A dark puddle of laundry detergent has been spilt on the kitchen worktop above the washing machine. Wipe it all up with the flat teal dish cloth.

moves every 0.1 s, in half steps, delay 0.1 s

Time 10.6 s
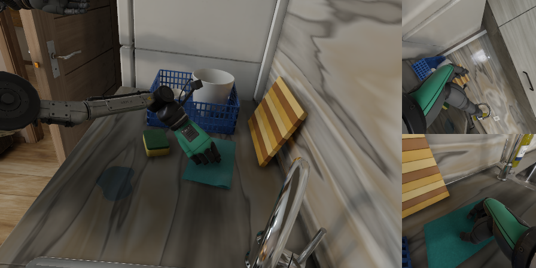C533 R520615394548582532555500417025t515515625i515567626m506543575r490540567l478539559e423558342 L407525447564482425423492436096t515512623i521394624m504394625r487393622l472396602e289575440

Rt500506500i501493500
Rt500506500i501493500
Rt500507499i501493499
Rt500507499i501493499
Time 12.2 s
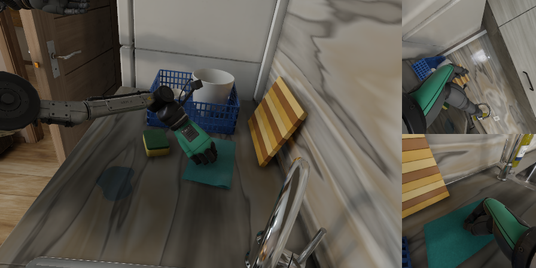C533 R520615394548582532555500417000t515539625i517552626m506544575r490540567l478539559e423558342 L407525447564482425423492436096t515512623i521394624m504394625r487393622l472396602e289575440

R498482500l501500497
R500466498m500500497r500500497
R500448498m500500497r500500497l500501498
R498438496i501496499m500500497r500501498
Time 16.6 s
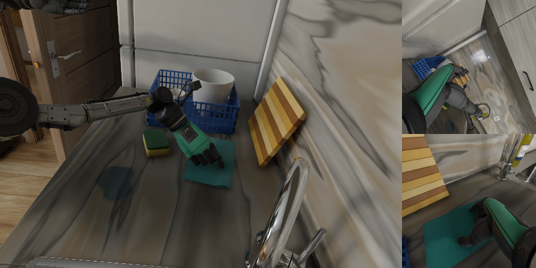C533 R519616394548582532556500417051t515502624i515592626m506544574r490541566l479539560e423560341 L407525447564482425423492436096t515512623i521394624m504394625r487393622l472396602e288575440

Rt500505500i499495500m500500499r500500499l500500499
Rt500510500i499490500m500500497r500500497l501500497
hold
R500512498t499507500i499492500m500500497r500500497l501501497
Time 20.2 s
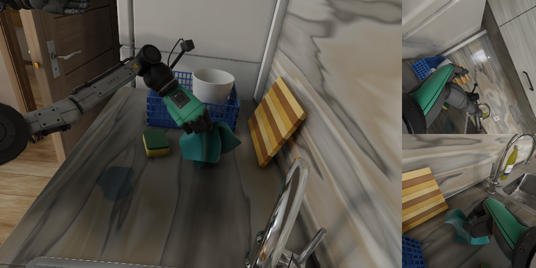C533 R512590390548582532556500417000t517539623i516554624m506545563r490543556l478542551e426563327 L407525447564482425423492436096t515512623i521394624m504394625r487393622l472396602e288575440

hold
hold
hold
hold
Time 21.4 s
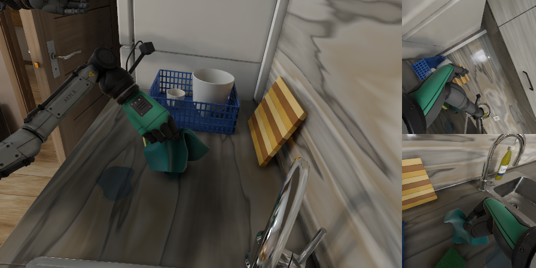C533 R489591377541584535566499425000t517539623i516554624m506545563r490543556l478542551e421573304 L407525447564482425423492436096t515512623i521394624m504394625r487393622l472396602e289575440

R405504448495484507500e474502421
R407510447495484507500e474500423
R416528454495486505500e471496427
R431554462495490505500e468498436
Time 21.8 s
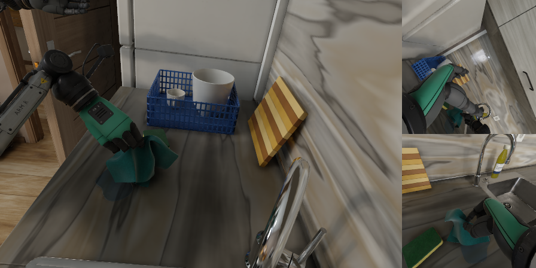C533 R469592367534587537574500432000t517539623i516554624m506545563r490543556l478542551e416574288 L407525447564482425423492436096t515512623i521394624m504394625r487393622l472396602e289575440

R459580479496494502500e468502456
R485598492e473510475
R498594498
R500574500
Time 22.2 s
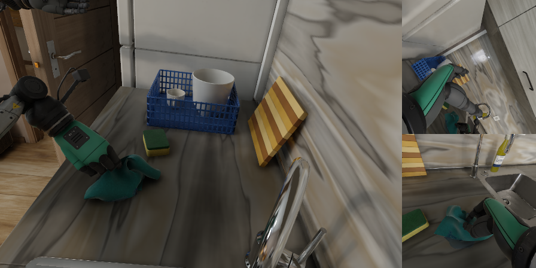C533 R459606362531588536577500436000t517539623i516554624m506545563r490543556l478542551e410575278 L407525447564482425423492436096t515512623i521394624m504394625r487393622l472396602e288575440

R500540500
R500516500
hold
hold
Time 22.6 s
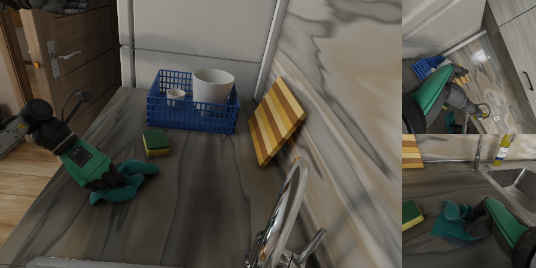C533 R459615362531588537577500436000t517539623i516554624m506545563r490543556l478542551e407576278 L407525447564482425423492436096t515512623i521394624m504394625r487393622l472396602e289575440

hold
hold
hold
R505508495
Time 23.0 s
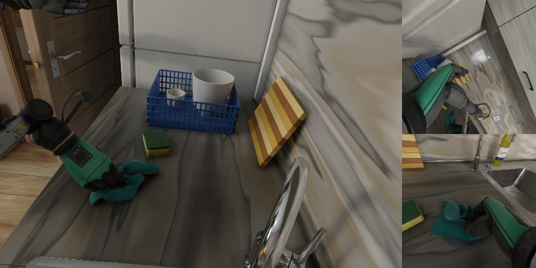C533 R459615362531588537577500436000t517539623i516554624m506545563r490543556l478542551e407577278 L407525447564482425423492436096t515512623i521394624m504394625r487393622l472396602e288575440

R511508493
R516508502t501526488
R514508514
R501508526
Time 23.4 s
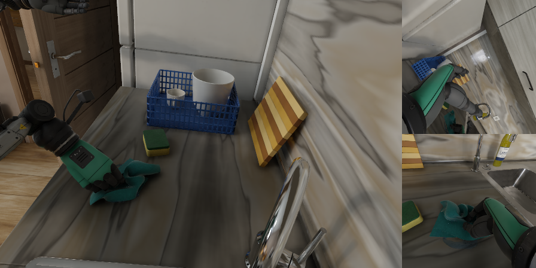C533 R461615362531588536577500436000t517539623i516554624m506545563r490543556l478542551e408576278 L407525447564482425423492436096t515512623i521394624m504394625r487393622l472396602e288575440

R487508528
R474508519
R466508502
R469508480e494492472
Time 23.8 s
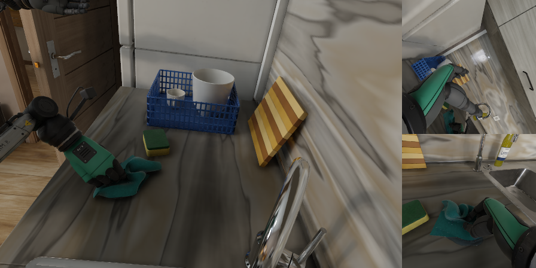C533 R460615366531588536577499436000t517539623i516555624m506545563r490543556l478542551e407579282 L407525447564482425423492436096t515512623i521394624m504394625r487393622l472396602e289575440

R479508460
R500508450
R518508449
R536508465
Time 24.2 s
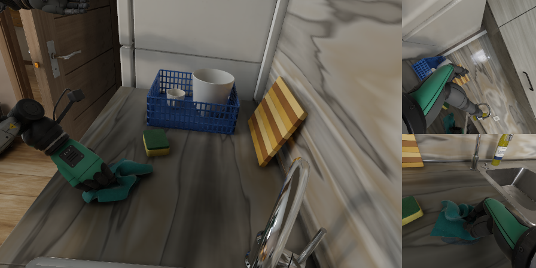C533 R456615361531588537577500436000t517539623i516554624m506545563r490543556l478542551e406576276 L407525447564482425423492436096t515512623i521394624m504394625r487393622l472396602e288575440

R547508488
R547508518
R538508544e516518548
R514508563
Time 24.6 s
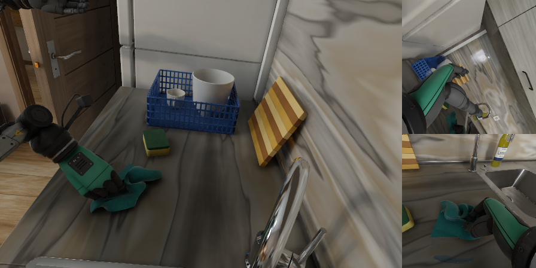C533 R463615357531588536577500436000t517539623i516554624m506545563r490543556l478542551e408574274 L407525447564482425423492436096t515512623i521394624m504394625r487393622l472396602e289575440

R489508570
R459508558
R442508534
R437508496 L500500500
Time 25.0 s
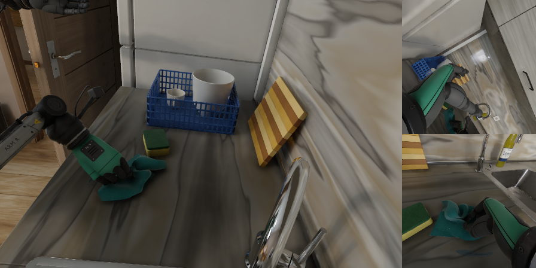C533 R462615369531588536577499436000t517539623i516555624m506545563r490543556l478542551e409579285 L407525447564482425423492436096t515512623i521394624m504394625r487393622l472396602e289575440

R445508461e484490456
R466510436e491472431
R488510423
R517508425
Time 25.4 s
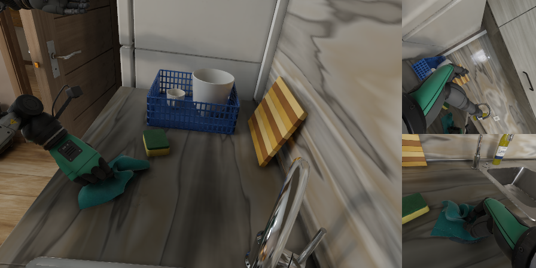C533 R452615364531588537577500436000t517539623i516554624m506545563r490543556l478542551e406578279 L407525447564482425423492436096t515512623i521394624m504394625r487393622l472396602e288575440

R540508434 L502500500
R561508460
R571508487e520484499
R567506522
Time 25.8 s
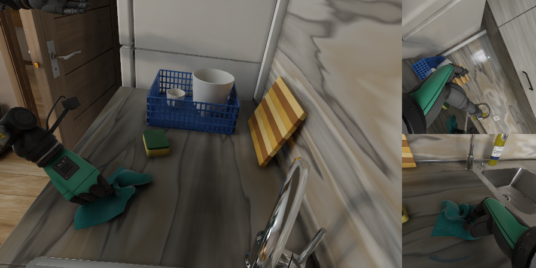C533 R458615352531588537577500436000t517539623i516554624m506545563r490543556l478542551e406570268 L406525447564482425423492436096t515512623i521394624m504394625r487393622l472396602e288575440

R553506550
R529508569500500502500 L504500501
R508506578
R482506577
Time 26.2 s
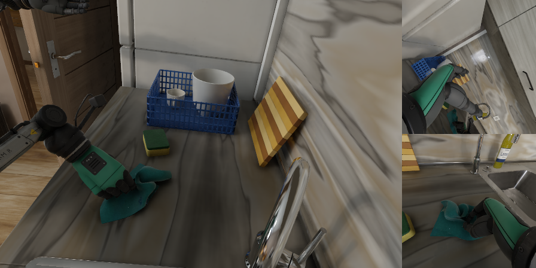C533 R468615359531588536577500436000t517539623i516555624m506545563r490543556l478542551e410574277 L407525447564482425423492436096t515512623i521394624m504394625r487393622l472396602e288575440

R460508570
R442508548e489522538
R430508523e485516512
R430508489e481506480
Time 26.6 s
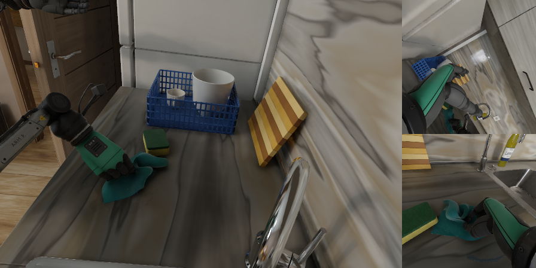C533 R463615372531588536577500436000t517539623i516555624m506545563r490543556l478542551e410580288 L407525447564482425423492436096t515512623i521394624m504394625r487393622l472396602e288575440

R438508459e480496454
R460508437e485480433
R480510424e492466424
R506510421
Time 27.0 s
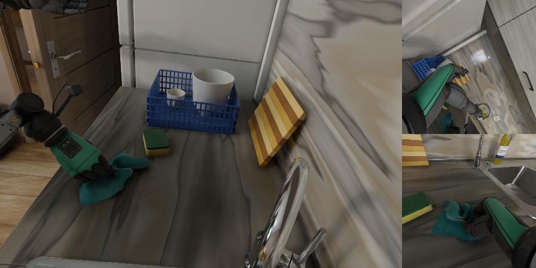C533 R451615367531588537577500436000t517539623i516554624m506545563r490543556l478542551e406579281 L407525447564482425423492436096t515512623i521394624m504394625r487393622l472396602e288575440

R527508424
R549508441
R561502458
R546474478e520468485
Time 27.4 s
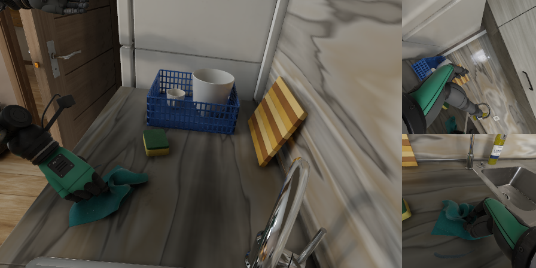C533 R455615353530588537577500436000t517539623i516554624m506545563r490543556l478542551e406570268 L407525447564482425423492436096t515512623i521394624m504394625r487393622l472396602e288575440

R523440491
R513406504
R520398512
R544414527502504498500e535502540
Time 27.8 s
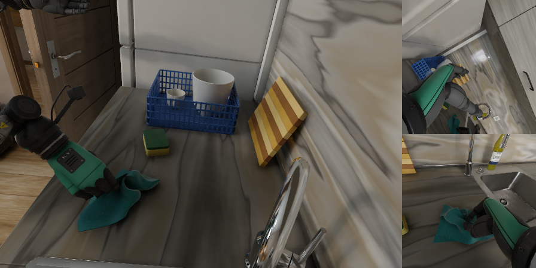C533 R461605350530588537577501436000t517539623i516554624m506545563r490543556l478542551e410565266 L407525447564482425423492436096t515512623i521394624m504394625r487393622l472396602e289575440

R570440542503510496500e539516566 L500500500
R589468553503514496500e537526584
R598482558504514498500e534522592
R598492558504512498500
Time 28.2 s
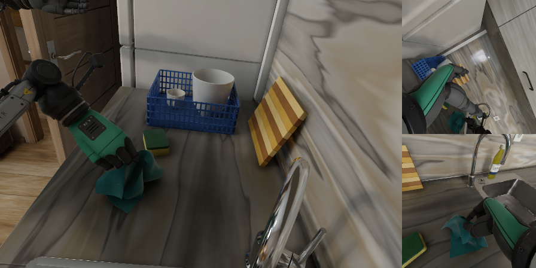C533 R474592358534587536573500432000t517539623i516555624m506545563r490543556l478542551e417567277 L407525447564482425423492436096t515512623i521394624m504394625r487393622l472396602e289575440

R594492557503512496500 L498500500
R579494548503510496500
R563494538503508496500
R537498522
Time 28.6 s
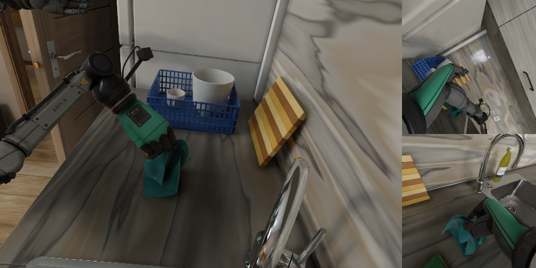C533 R493591369538586535567500426000t517539623i516555624m506545563r490543556l478542551e423569295 L407525447564482425423492436096t515512623i521394624m504394625r487393622l472396602e289575440

R515500508
hold
hold
hold
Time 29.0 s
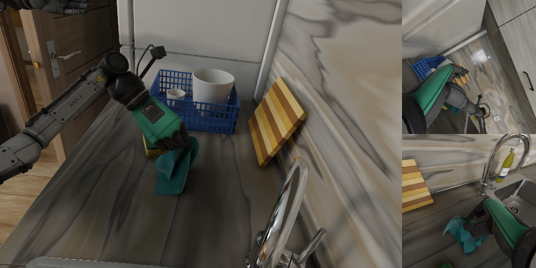C533 R498590372539585535566500425000t517539623i516555624m506545563r490543556l478542551e424569300 L407525447564482425423492436096t515512623i521394624m504394625r487393622l472396602e288575440

hold
hold
hold
hold
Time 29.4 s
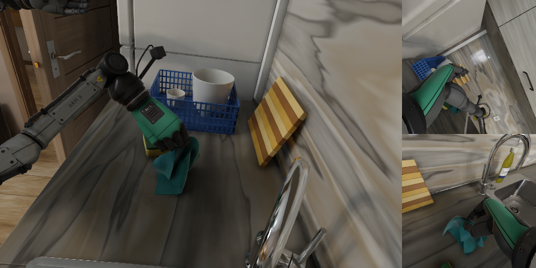C533 R498590372540585535566500425000t517539623i516555624m506545563r490543556l478542551e424569300 L407525447564482425423492436096t515512623i521394624m504394625r487393622l472396602e289575440

hold
hold
hold
hold
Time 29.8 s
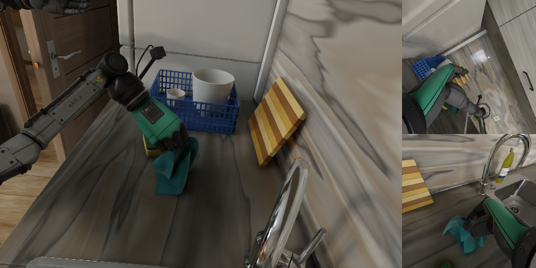C533 R498590371540585535566500425000t517539623i516555624m506545563r490543556l478542551e424569300 L407525447564482425423492436096t515512623i521394624m504394625r487393622l472396602e289575440

hold
hold
hold
hold
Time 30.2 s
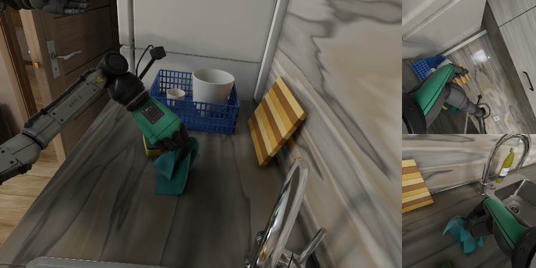C533 R498591371540585535566500425000t517539623i516555624m506545563r490543556l478542551e424569300 L407525447564482425423492436096t515512623i521394624m504394625r487393622l472396602e289575440

hold
hold
hold
hold
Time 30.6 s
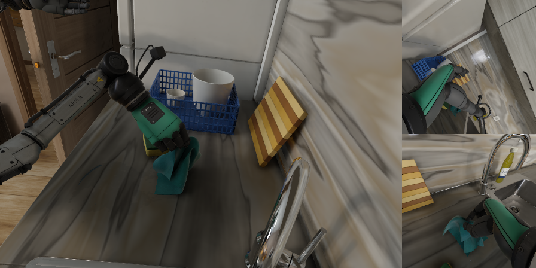C533 R498591371540585535566500425000t517539623i516555624m506545563r490543556l478542551e424569300 L407525447564482425423492436096t515512623i521394624m504394625r487393622l472396602e289575440

hold
hold
hold
hold
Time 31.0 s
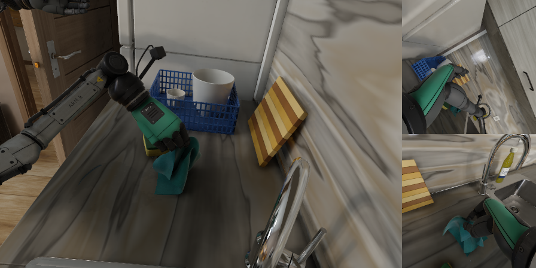C533 R498591371540585535566500425000t517539623i516555624m506545563r490543556l478542551e424569300 L407525447564482425423492436096t515512623i521394624m504394625r487393622l472396602e289575440

hold
hold
hold
hold
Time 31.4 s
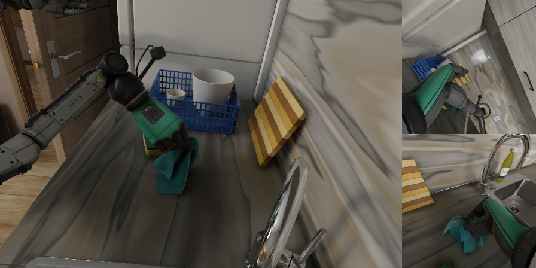C533 R498591371540585535566500425000t517539623i516555624m506545563r490543556l478542551e424569300 L407525447564482425423492436096t515512623i521394624m504394625r487393622l472396602e289575440

hold
hold
hold
hold
